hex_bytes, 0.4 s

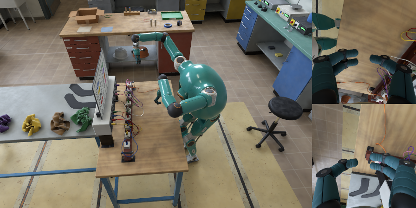R -186 1025 1598, -1 100 0, 33 0 -94, 25, tips 0 -21 130, 12 20 130, -12 20 131. L 40 1098 1120, 1 100 -1, -92 0 -39, 24, tips 0 21 129, 12 -20 130, -12 -20 130. Base. Camera 1300, -1 70 71, 100 1 0

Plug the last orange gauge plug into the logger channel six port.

800800800800800800CD280080080080080080080080080043176890B7F9810D85CFC800800800800800800800800800800800800
